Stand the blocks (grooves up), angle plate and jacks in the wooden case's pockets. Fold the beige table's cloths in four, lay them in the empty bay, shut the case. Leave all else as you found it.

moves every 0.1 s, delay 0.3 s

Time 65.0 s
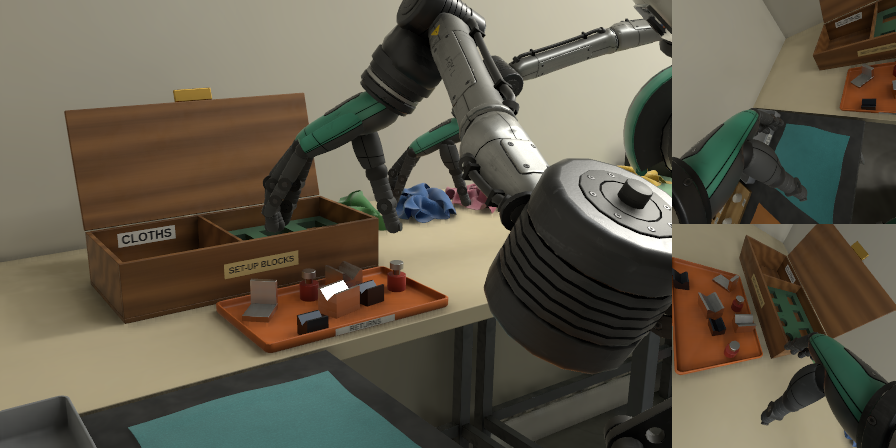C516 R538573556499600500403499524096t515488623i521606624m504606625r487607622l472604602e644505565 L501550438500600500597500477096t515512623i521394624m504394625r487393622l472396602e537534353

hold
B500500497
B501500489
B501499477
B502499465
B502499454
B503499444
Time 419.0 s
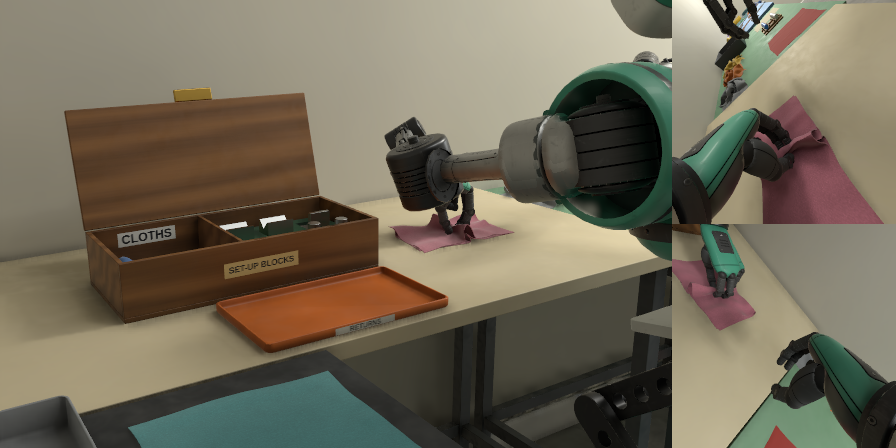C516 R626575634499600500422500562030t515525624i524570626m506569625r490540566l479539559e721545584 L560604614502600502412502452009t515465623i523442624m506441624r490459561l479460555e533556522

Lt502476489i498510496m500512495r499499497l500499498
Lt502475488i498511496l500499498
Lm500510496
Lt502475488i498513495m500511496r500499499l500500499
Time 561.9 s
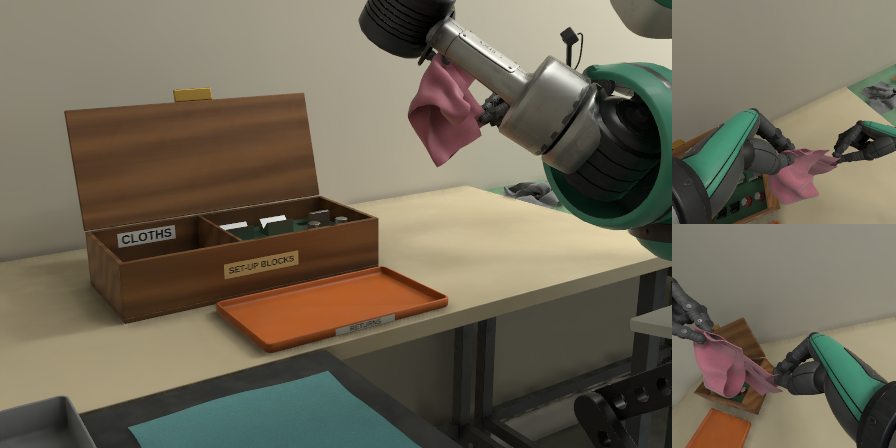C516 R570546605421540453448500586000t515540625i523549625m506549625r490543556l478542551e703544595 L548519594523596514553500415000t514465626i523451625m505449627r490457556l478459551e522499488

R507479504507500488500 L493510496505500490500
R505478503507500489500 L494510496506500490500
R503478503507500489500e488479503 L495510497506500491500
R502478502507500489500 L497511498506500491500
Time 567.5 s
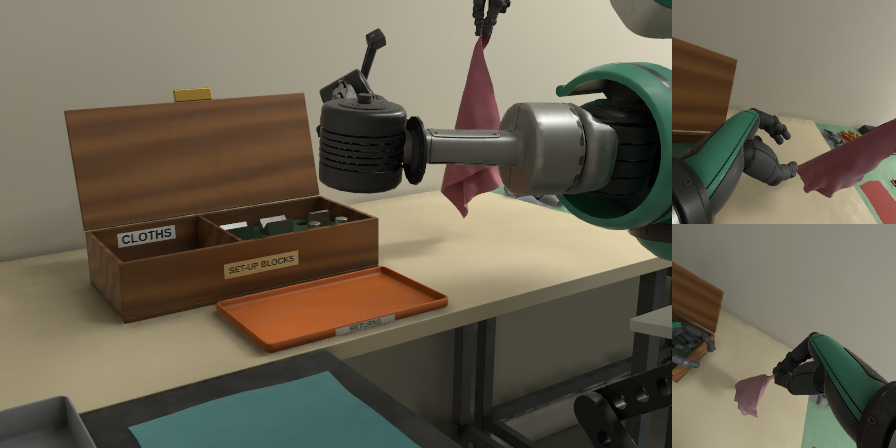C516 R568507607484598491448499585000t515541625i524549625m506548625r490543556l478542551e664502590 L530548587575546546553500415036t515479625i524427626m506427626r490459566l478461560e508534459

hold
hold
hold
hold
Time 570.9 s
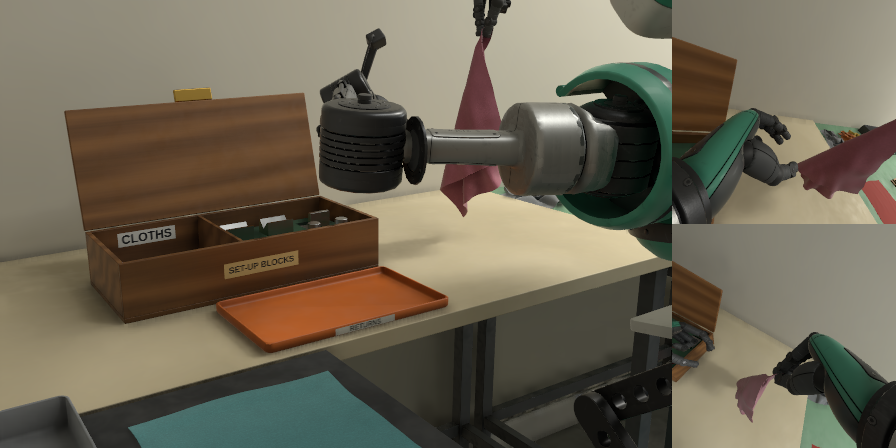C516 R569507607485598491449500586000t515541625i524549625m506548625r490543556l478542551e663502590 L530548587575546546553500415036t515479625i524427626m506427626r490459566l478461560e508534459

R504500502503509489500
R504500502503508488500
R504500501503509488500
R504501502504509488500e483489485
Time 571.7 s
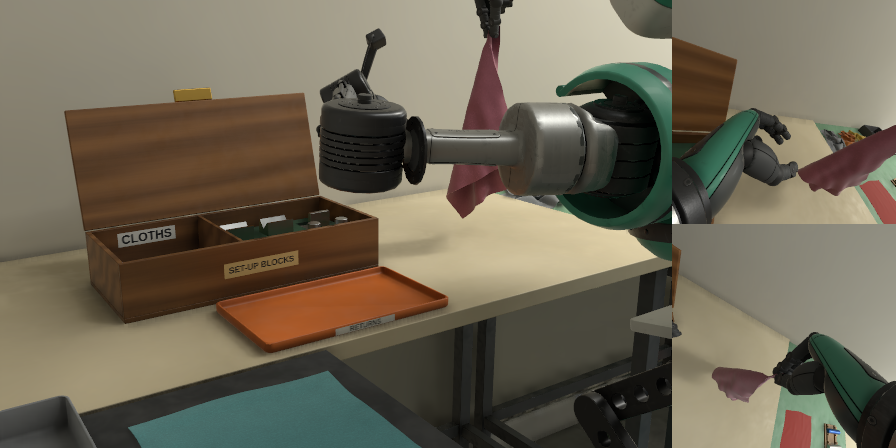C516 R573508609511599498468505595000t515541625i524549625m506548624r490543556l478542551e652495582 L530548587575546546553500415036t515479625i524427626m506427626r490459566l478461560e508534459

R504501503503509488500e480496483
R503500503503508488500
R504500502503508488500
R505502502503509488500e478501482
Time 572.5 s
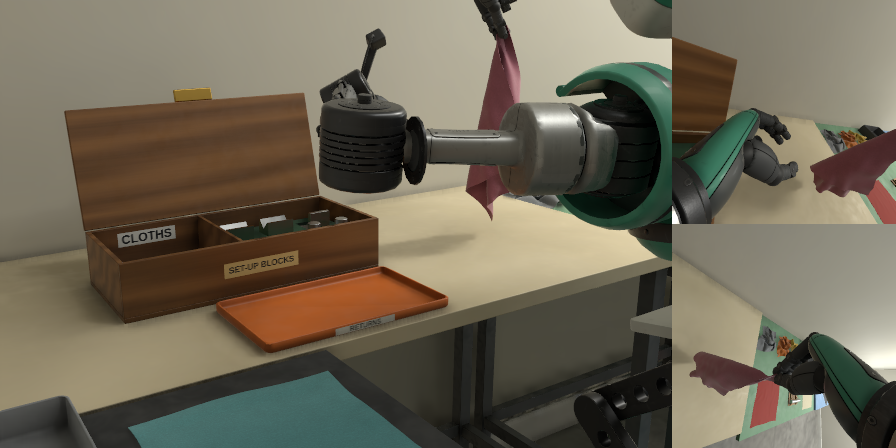C516 R577509611542591499493504600000t516541625i524549625m506547624r490543556l478542551e637491569 L530548587575546546553500415036t515479625i524427626m506427626r490459566l478461560e508534459

R503499501502504495500
R502500501501502497500
hold
hold
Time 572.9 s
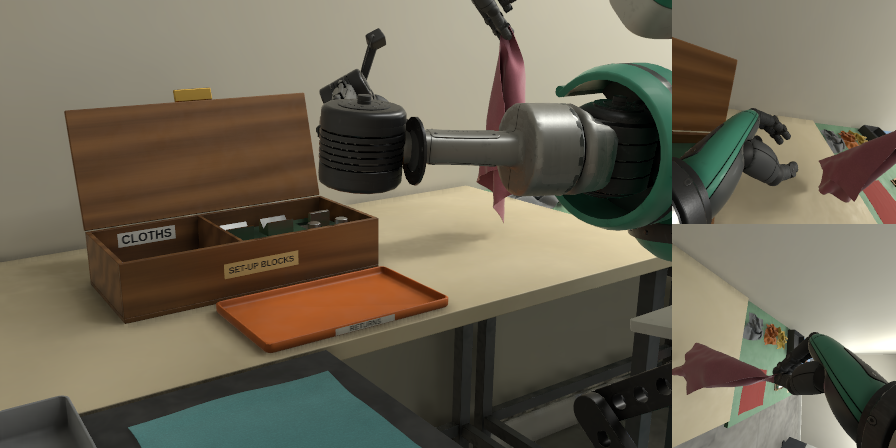C516 R579509611554584498504500600000t516540625i524549625m506547624r490543556l478542551e629492561 L530548587575546546553500415036t515479625i524427626m506427626r490459566l478461560e508534459

hold
hold
hold
hold
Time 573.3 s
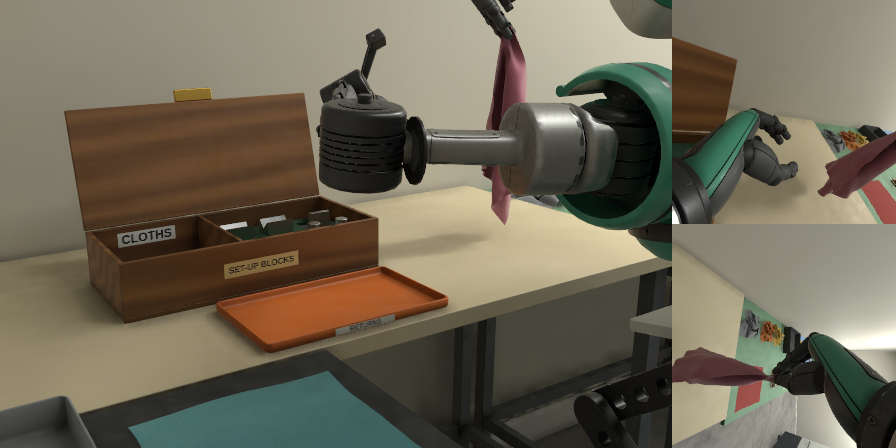C516 R580509612556583497505500600000t516540625i524549625m506547624r490543556l478542551e627493560 L530548587575546546553500415036t515479625i524427626m506427626r490459566l478461560e508534459

hold
hold
hold
hold
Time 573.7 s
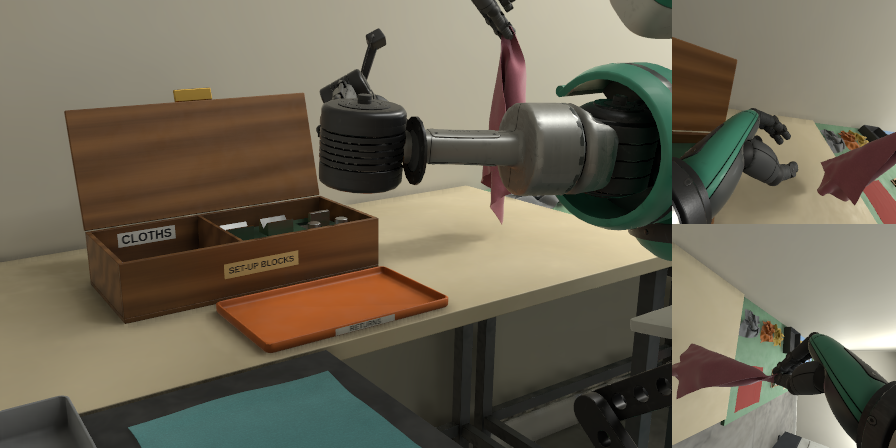C516 R580509612556583497505499600000t516540625i524549625m506547624r490543556l478542551e627493560 L530548587575546546553500415036t515479625i524427626m506427626r490459566l478461560e508534459

hold
hold
hold
hold
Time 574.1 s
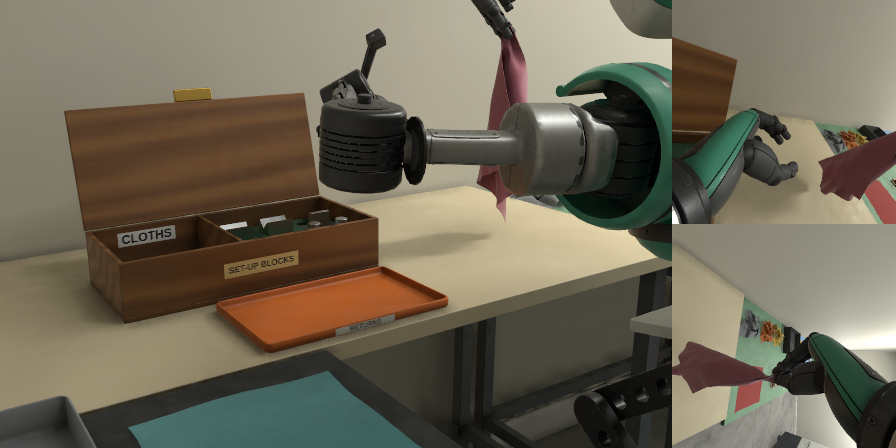C516 R580509612556583497505499600000t516540625i524549625m506547624r490543556l478542551e627493560 L530548587575546546553500415036t515479625i524427626m506427626r490459566l478461560e508534459

hold
hold
hold
hold
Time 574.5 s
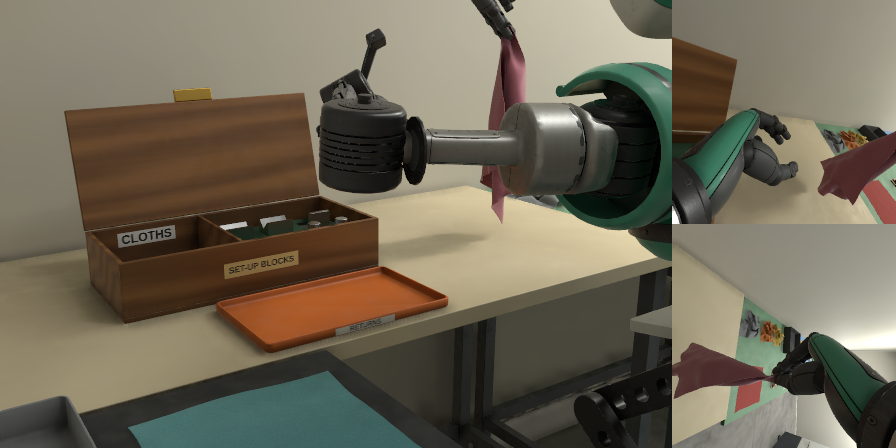C516 R580509612556583497505499600000t516540625i524549625m506547624r490543556l478542551e627493560 L530548587575546546553500415036t515479625i524427626m506427626r490459566l478461560e508534459

hold
hold
hold
hold
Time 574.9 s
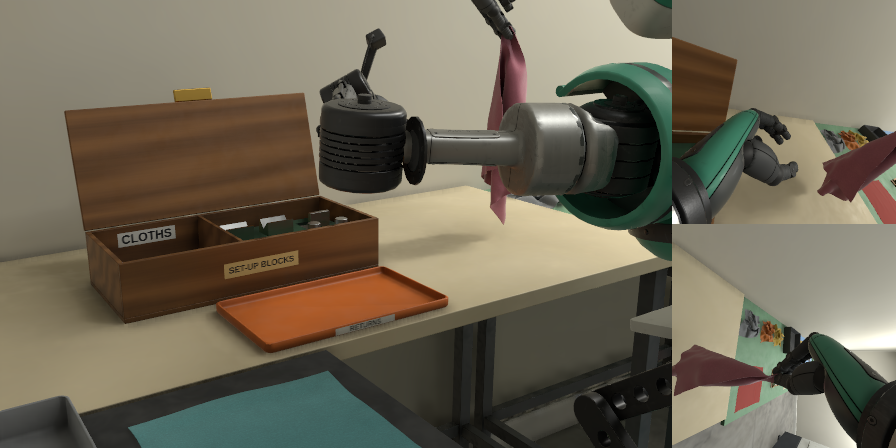C516 R580509612556583497505499600000t516540625i524549625m506547624r490543556l478542551e627493560 L530548587575546546553500415036t515479625i524427626m506427626r490459566l478461560e508534459

hold
hold
hold
hold
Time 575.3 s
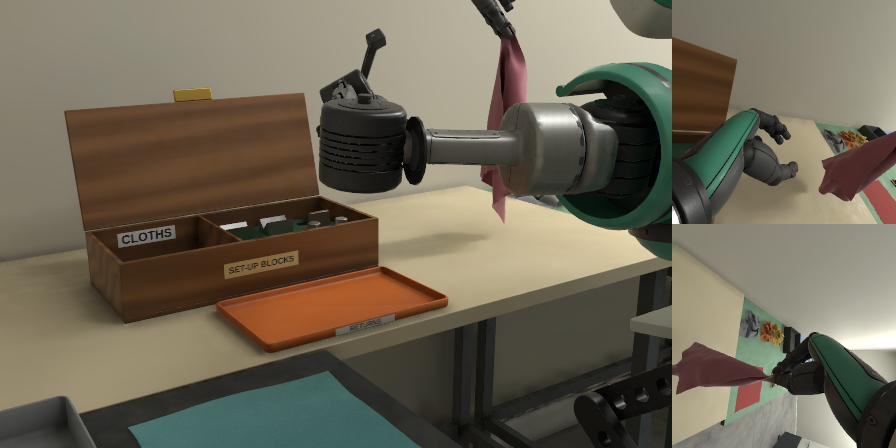C516 R580509612556583497505499600000t516540625i524549625m506547624r490543556l478542551e627493560 L530548587575546546553500415036t515479625i524427626m506427626r490459566l478461560e508534459

hold
hold
hold
hold
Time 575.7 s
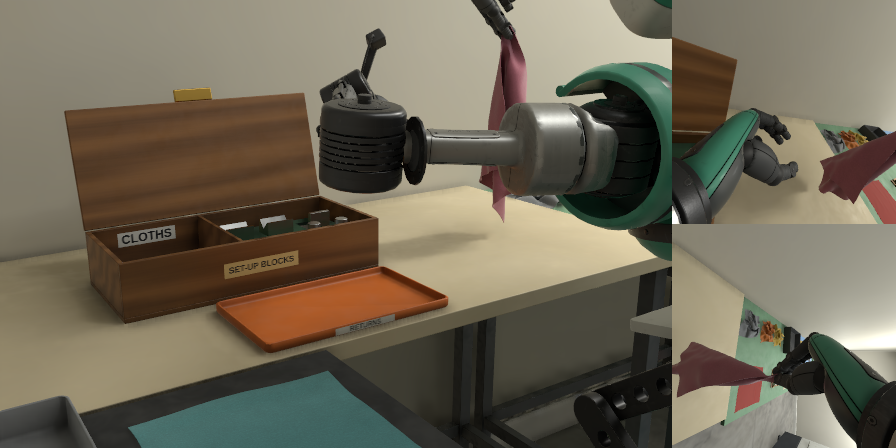C516 R580509612556583497505499600000t516540625i524549625m506547624r490543556l478542551e627493560 L530548587575546546553500415036t515479625i524427626m506427626r490459566l478461560e508534459

hold
hold
hold
hold
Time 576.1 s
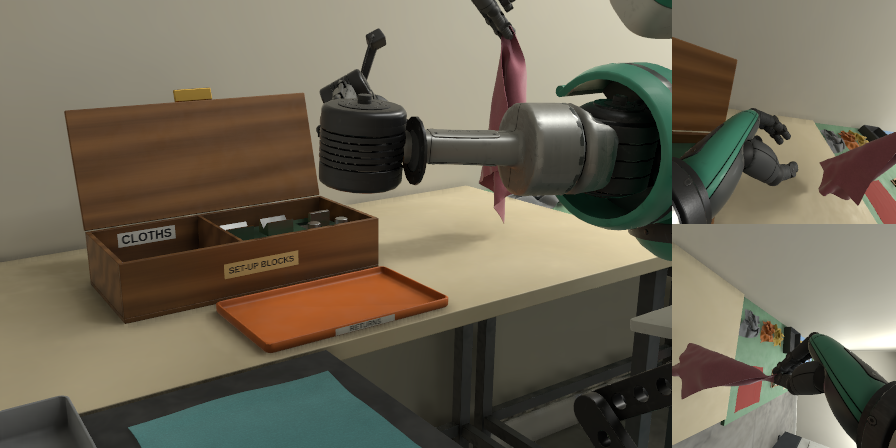C516 R580509612556583497505499600000t516540625i524549625m506547624r490543556l478542551e627493560 L530548587575546546553500415036t515479625i524427626m506427626r490459566l478461560e508534459

hold
hold
hold
hold
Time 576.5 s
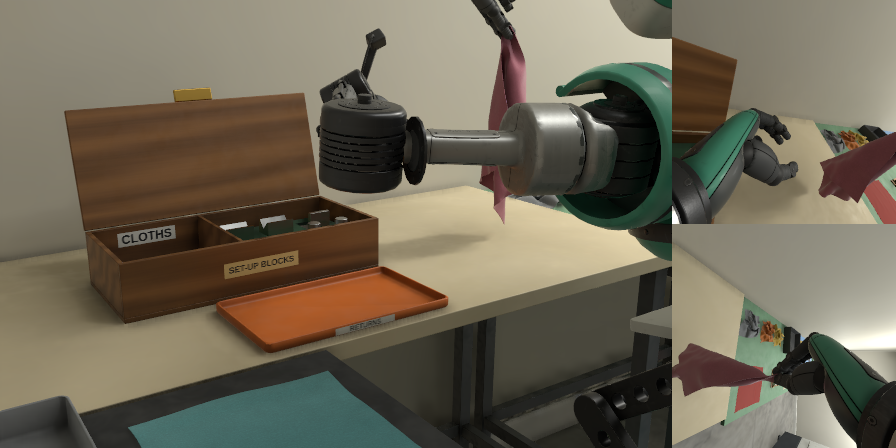C516 R580509612556583497505499600000t516540625i524549625m506547624r490543556l478542551e627493560 L530548587575546546553500415036t515479625i524427626m506427626r490459566l478461560e508534459

hold
hold
hold
hold
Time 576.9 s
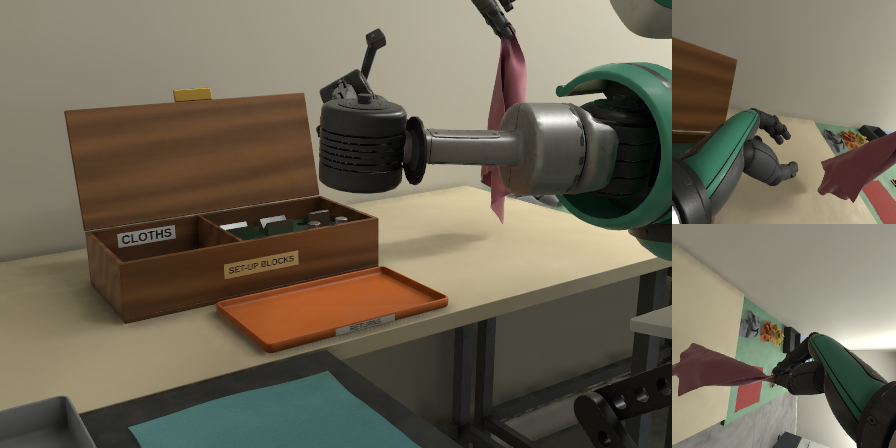C516 R580509612556583497505499600000t516540625i524549625m506547624r490543556l478542551e627493560 L530548587575546546553500415036t515479625i524427626m506427626r490459566l478461560e508534459

hold
hold
hold
hold
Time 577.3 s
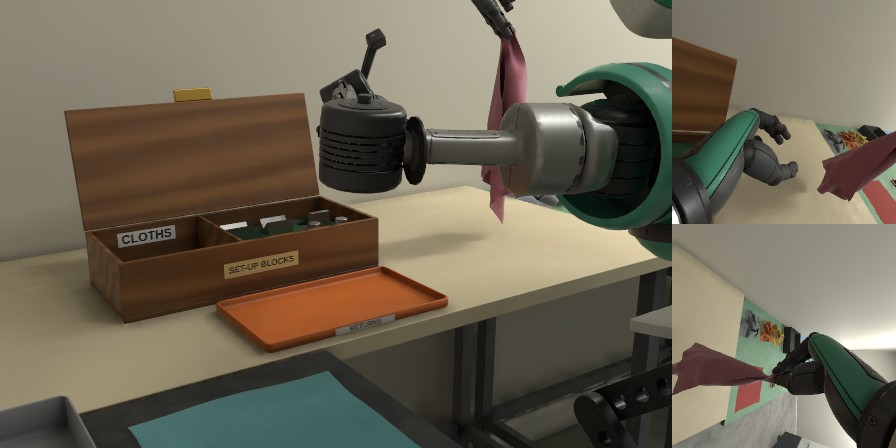C516 R580509612556583497505499600000t516540625i524549625m506547624r490543556l478542551e627493560 L530548587575546546553500415036t515479625i524427626m506427626r490459566l478461560e508534459

hold
hold
hold
hold
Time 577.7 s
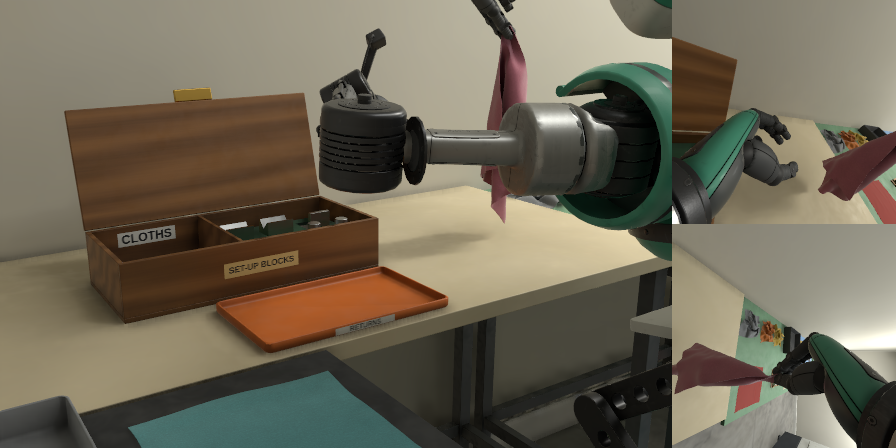C516 R580509612556583497505499600000t516540625i524549625m506547624r490543556l478542551e627493560 L530548587575546546553500415036t515479625i524427626m506427626r490459566l478461560e508534459

hold
hold
hold
hold
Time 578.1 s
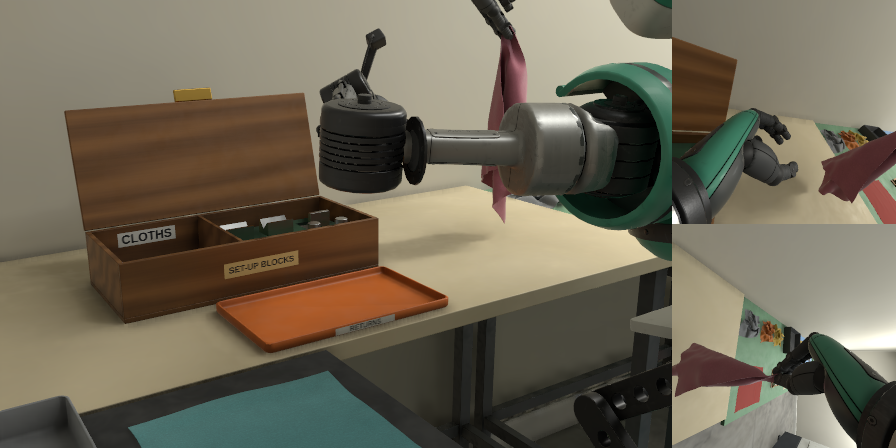C516 R580509612556583497505499600000t516540625i524549625m506547624r490543556l478542551e627493560 L530548587575546546553500415036t515479625i524427626m506427626r490459566l478461560e508534459

hold
hold
hold
hold
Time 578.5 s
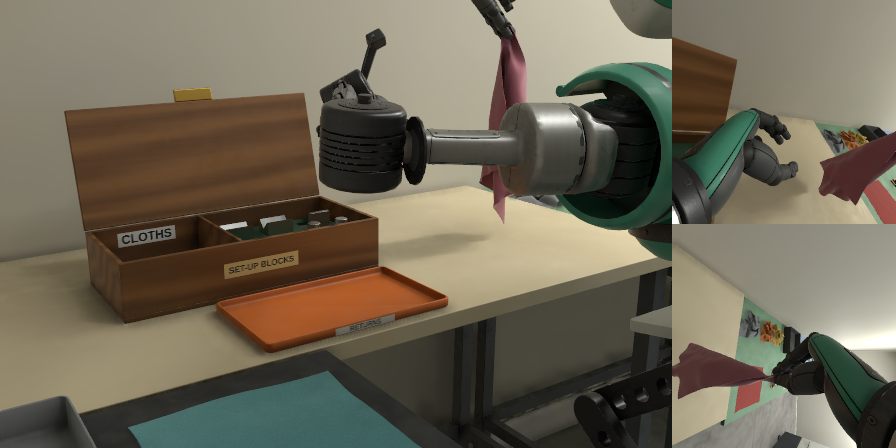C516 R580509612556583497505499600000t516540625i524549625m506547624r490543556l478542551e627493560 L530548587575546546553500415036t515479625i524427626m506427626r490459566l478461560e508534459

hold
hold
hold
hold
